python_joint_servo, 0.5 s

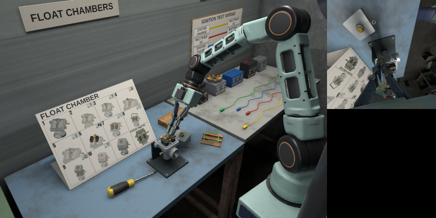R joints 25 24 30 108 27 57 68, 461 153 131, -9 56 -82, -99 -14 0, 4. Torso joints 284. Base. Camera -198 622 719, 71 -47 -52, -56 -82 -3
arm.servo_j([0.438, 0.424, 0.523, 1.893, 0.478, 0.996, 1.192])
arm.gripper.move(0.004)
torso.move(0.284)
base.move(0.000, 0.000, 0.000)

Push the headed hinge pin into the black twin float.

arm.gripper.move(0.019)
